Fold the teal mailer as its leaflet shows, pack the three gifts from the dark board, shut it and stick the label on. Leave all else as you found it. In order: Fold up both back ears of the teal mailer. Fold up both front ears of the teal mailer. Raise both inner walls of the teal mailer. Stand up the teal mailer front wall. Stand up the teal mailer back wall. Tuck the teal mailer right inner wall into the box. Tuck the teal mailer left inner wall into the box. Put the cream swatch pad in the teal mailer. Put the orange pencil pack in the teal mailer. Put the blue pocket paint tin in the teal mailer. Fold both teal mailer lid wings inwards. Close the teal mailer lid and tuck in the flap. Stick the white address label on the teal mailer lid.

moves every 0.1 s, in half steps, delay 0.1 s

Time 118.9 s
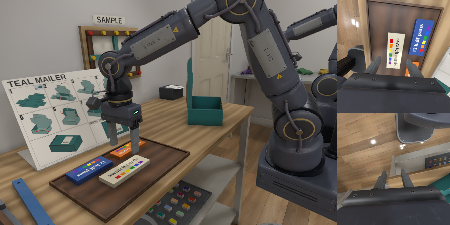C518 R628558520500600500429500430041e682468473 L466570391500600500418500557073e535476380

hold
hold
L500536502
L497572506500502500500
L500580504
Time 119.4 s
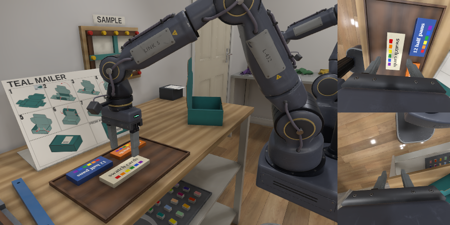C518 R628558520500600500429500430041e682467473 L466575392500600500418500557073e534477381

L500564502
L502544498
L502530498
L502514500
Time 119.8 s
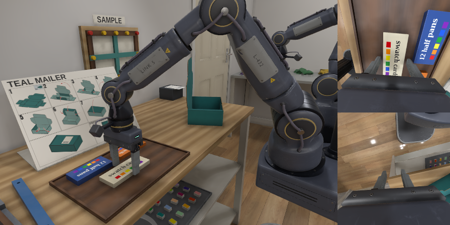C518 R628558520500600500429500430041e682468473 L465588392500600500418500558073e528482383

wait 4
L502498498500500500497
hold
hold
hold
L502498500
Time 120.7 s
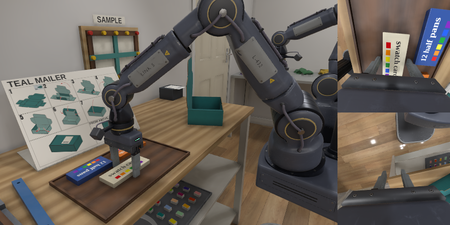C518 R628558520500600500429500430041e682468473 L465589392500600500418500558073e527483383

hold
L502498500500500502497
hold
L502498498500500500497
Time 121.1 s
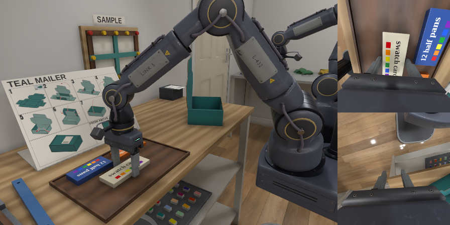C518 R628558520500600500429500430041e682468473 L465589392500600500418500558067e527482383

hold
L502498500500500500497
L502498500
L502498500500500500497
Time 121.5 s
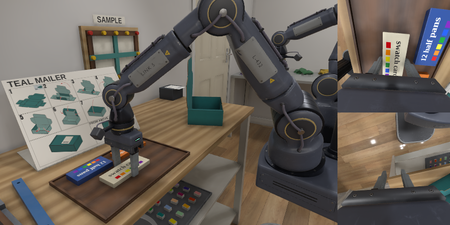C518 R628558520500600500429500430041e682468473 L465589392500600500418500558061e527482383

hold
L502498498500500500497
hold
L502492498
L502460500
L506424505
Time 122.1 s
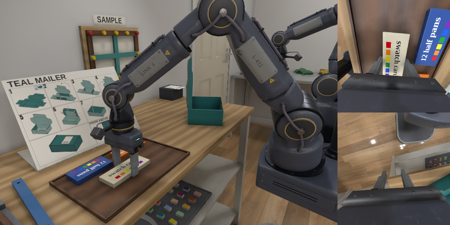C518 R628558520500600500429500430041e682468473 L466589392500600500418500558059e527482383

L526414519500496500500
L549420535500492500500
L573436554500488500500
L592448568500486500500
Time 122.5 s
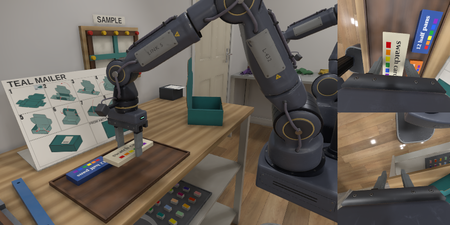C518 R628558520500600500429500430041e682468473 L470573396500600500417500555059e537475381

L605462575500484500500
L612470582500482500500
L614482584500482498500
L616492586500482498500
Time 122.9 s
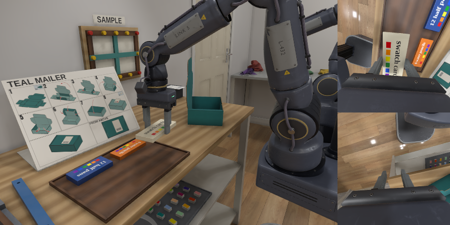C518 R628558520500600500429500430041e682467473 L491564412499600500411500545059e551468377

L616496586502482500500
L620498589502480500500
L616498588500480498500
L612500588500482498500
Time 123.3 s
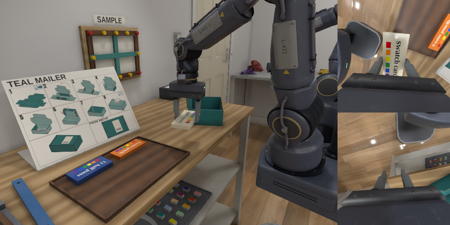C518 R628558520500600500429500430041e682468473 L516563430499600500405499533059e557467374

L601500593500484498500
L590500602502486498500
L569502608502488498500
L551502616502492498500
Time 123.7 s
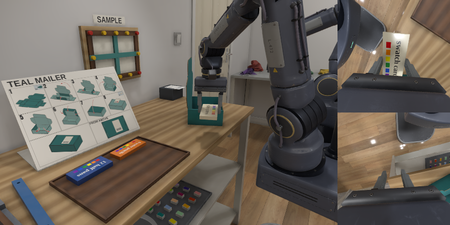C518 R628558520500600500429500430041e682468473 L537563450499600499402499521059e554467383

L531502630500494498500
L514500634
L506502639
L500502643
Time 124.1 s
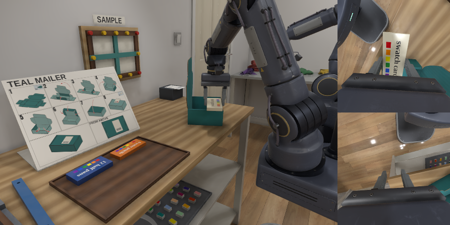C518 R628558521500600500429500430041e682468473 L545564476500600499401500517059e549470406

L497502644
L499502633
L498502580
L497500528
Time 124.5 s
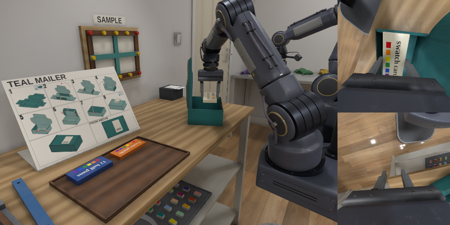C518 R628558521500600500429500430041e682468473 L545564506500600499401501517059e548481432

hold
hold
L498498498502500500500
hold
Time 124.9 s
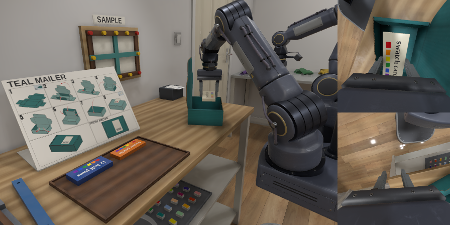C518 R628558520500600500429500430041e682468473 L545564510500600500401500517059e548483435

hold
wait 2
L498498496
hold
hold
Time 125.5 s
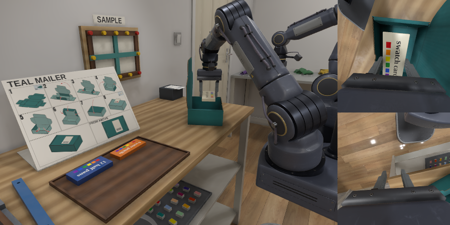C518 R628558521500600500429500430041e682468473 L545564510500600500401500517059e548483434

hold
L498532498
L498568496
L497588494
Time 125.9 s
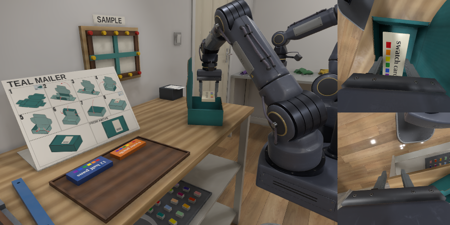C518 R628558521500600500429500430041e682468473 L544567510500600500401500517059e548483435

L498580496
L498568498
L500552498
L500536498
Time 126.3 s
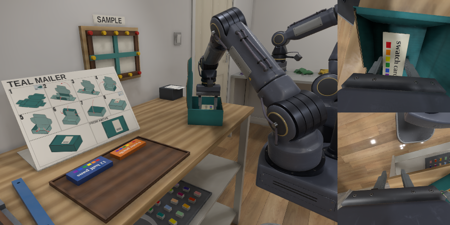C518 R628558521500600500429500430041e682468473 L544584509500600500401500517059e546488440

L500522496
L500510498
hold
hold
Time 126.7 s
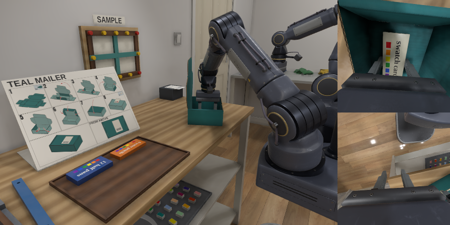C518 R628558521500600500429500430041e682468473 L544590509500600500401500517060e545490442

L500498498
hold
hold
hold
L500498498500500500514
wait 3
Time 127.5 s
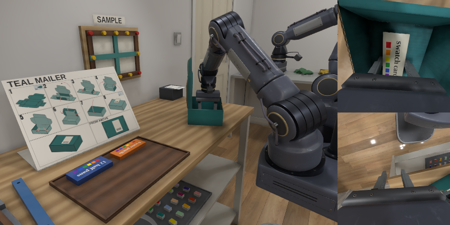C518 R628558521500600500429500430041e682468473 L544590509500600500401500517066e545491442

L500482498
L500440498
L500402496
L501388490
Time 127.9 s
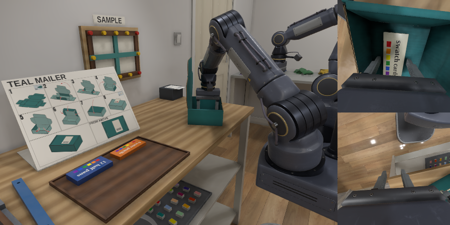C518 R628558521500600500429500430041e682468473 L544585509500600500401500517073e546489440

L501402474
L502430440500502500500
L502460406
L500482377
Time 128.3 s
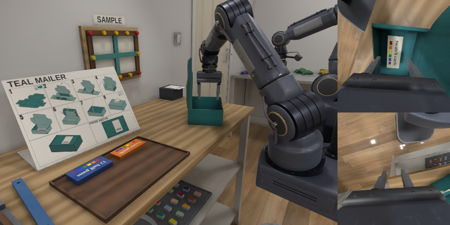C518 R628558521500600500429500430041e682468473 L544565503500600500402500517073e548480429

L500496365
L498500359
L492500364
L477500375498504500500
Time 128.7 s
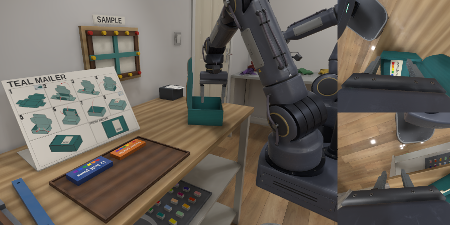C518 R628558521500600500429500430041e682468473 L544563476500600501402500517073e549470405

L457500387498506500500
L439500407498510500500
L418500419498512500500
L396500433498516500500
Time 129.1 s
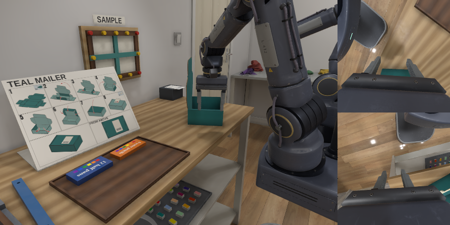C518 R628558520500600500429500430041e682467473 L536563453500600500402500522073e552467386

L379500445500518502500
L368500450500518502500
L366500452500518502500
L362502452500520500500
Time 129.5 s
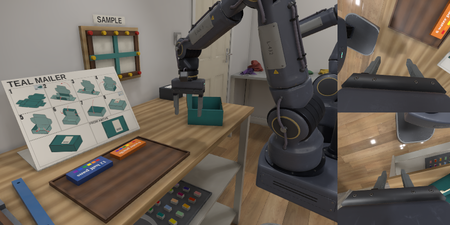C518 R628558520500600500429500430041e682468473 L511563441500600500406500533073e550468383

L364508454500522500500
L374514457500520502500
L378520457500518502500
L376524457500518502500
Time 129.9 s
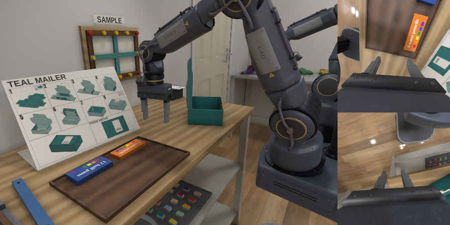C518 R628558520500600500429500430041e682468473 L483565431501600500412501547073e539474387

L393524463500516502500
L442514480
hold
hold
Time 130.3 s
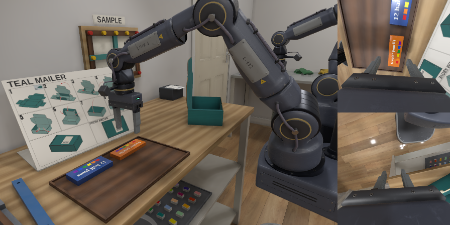C518 R628558520500600500429500430041e682468473 L462570424501600500417501555073e527482390

hold
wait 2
L502498500
hold
L502498500
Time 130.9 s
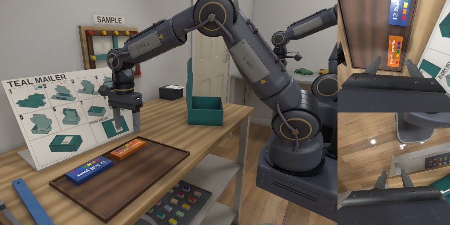C518 R628558520500600500429500430041e682468473 L462569424500600500417500555073e527482390

L504498502
hold
L502498500
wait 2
L500538500500502500497
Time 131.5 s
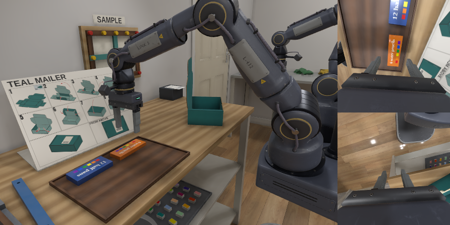C518 R628558520500600500429500430041e682468473 L462569424500600500417500555073e527482391

L496574500
L496584500500502500500
L498566500
L502546500
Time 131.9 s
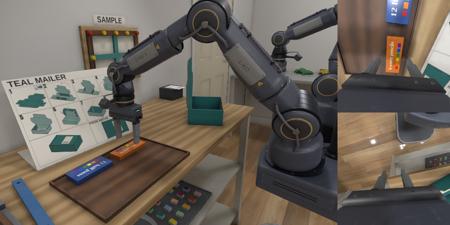C518 R628558520500600500429500430041e682468473 L461581425500600500417500556073e523486392

L502530500500500500497
L502514500
L502506498500500500497
hold
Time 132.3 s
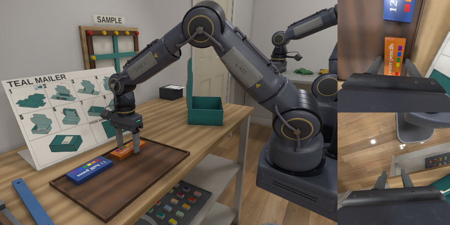C518 R628558520500600500429500430041e682467473 L461588425500600500417500556067e520488393

L504506496498500498497
hold
L506502497498500498500
L506500497
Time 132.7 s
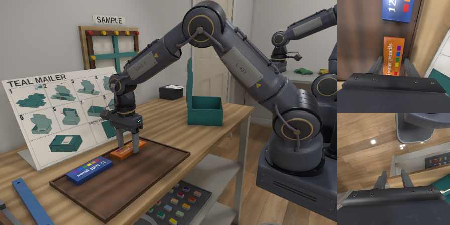C518 R628558520500600500429500430041e682467473 L461588425499600501417499556061e521488393

L506498497
hold
hold
L502498498
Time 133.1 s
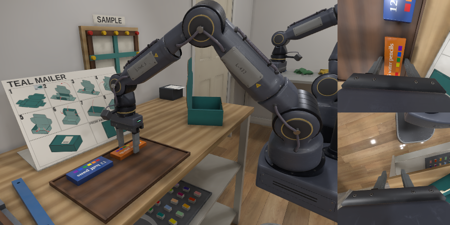C518 R628558520500600500429500430041e682468473 L462588424500600500417500556061e521488393

L502498498500500500497
hold
hold
hold
L500498500500500500497
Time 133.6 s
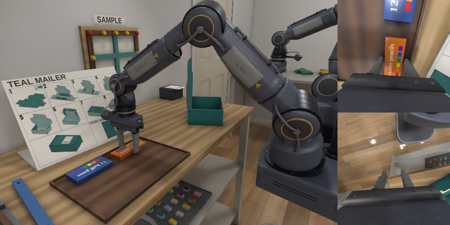C518 R628558520500600500429500430041e682468473 L462588424500600500417500556058e521488393

hold
L502498500500500500497
hold
L502498500500500500497
